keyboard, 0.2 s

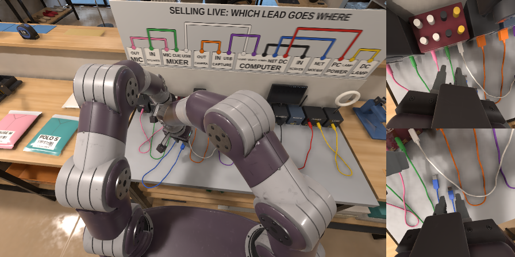R -46 593 401, 10 97 24, 93 0 -38, 25. L -91 577 530, 17 95 27, 84 0 -54, 24. Base. Camera 652, 0 79 62, 100 0 0

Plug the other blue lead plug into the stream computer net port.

R> f17 q1
